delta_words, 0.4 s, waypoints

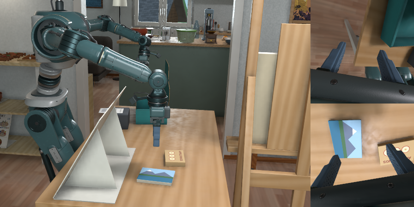R 14 460 1157, -1 100 -1, -2 1 100, 86. L -59 427 2014, -2 97 -26, -9 -26 -96, 60. Base. Camera 590, 1 28 96, 100 -2 0

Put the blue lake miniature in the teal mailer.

R right 1 down 29 near 15 cw 4 open 24 L right 0
